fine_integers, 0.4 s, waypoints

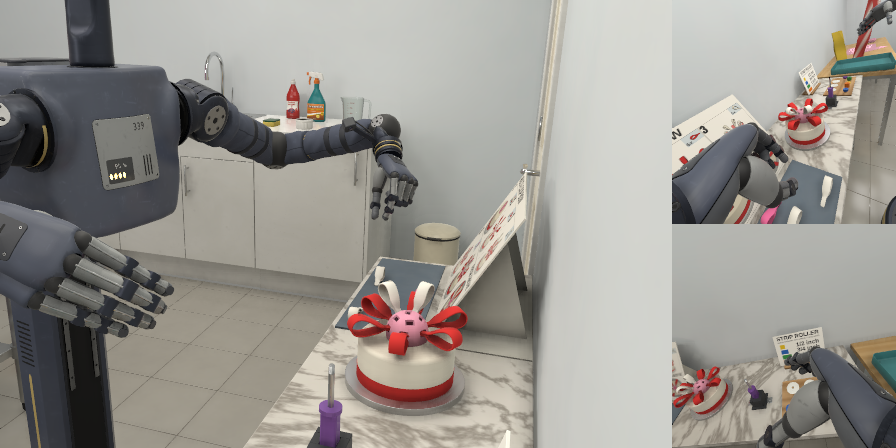R 480 -342 321, 7 76 -64, 100 -9 0, 96, tips 15 -12 123, 21 106 124, 4 106 125, -13 107 122, -28 104 102. L 421 381 208, -5 -44 -90, -83 51 -21, 13, tips 15 -27 124, 15 -67 125, 6 -43 74, -9 -40 66, -21 -39 60. Base. Camera 928 -715 545, -47 84 -29, 87 49 2
48028,-34190,32091,-17899,-16330,-8364,9600,1497,-1212,12304,2108,10572,12421,397,10637,12530,-1252,10674,12161,-2814,10439,10221,42131,38062,20820,13344,-25043,5435,1267,1508,-2732,12446,1509,-6675,12521,613,-4322,7414,-944,-4044,6588,-2086,-3932,5972,0,0,0

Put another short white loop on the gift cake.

47978,-34128,32084,-17903,-16325,-8366,9600,1492,-1200,12307,2112,10562,12425,393,10631,12533,-1256,10666,12164,-2815,10434,10224,38712,45473,15336,19065,-20418,5229,1288,1509,-2713,12445,1510,-6704,12557,569,-4358,7389,-945,-4040,6506,-2156,-3906,5894,-4,10,5
